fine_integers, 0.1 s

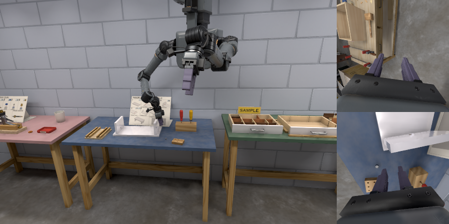R 161 -257 133, -28 4 -96, -85 -48 23, 30. L 811 315 599, 50 7 -86, -84 -23 -50, 50. Base. Camera 1430 620 748, -80 -51 -32, -52 85 -4
16131,-25651,13333,25757,-15396,-4046,3015,81054,31497,59912,-21445,16684,-5070,5016,0,0,0

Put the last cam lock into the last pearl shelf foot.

17376,-23857,11821,27472,-11810,-5742,3015,81061,31512,59923,-21445,16690,-5076,5016,-13,-7,-4
